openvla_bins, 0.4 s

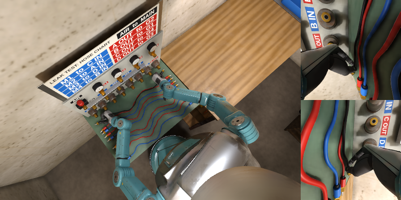R 69 -175 1316, 29 -45 84, -89 -45 6, 0, tips 14 37 123, 16 55 124, 6 44 69. L -313 138 1234, -65 46 61, 43 88 -20, 0, tips 15 -37 124, 16 -55 126, 6 -43 72. Base. Camera 2104, 0 -25 -97

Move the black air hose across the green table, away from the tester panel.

136 132 103 128 128 128 1 127 121 131 127 134 132 128 128 126 136 132 104 128 128 128 0 127 136 131 126 120 132 128 128 125 128 128 128
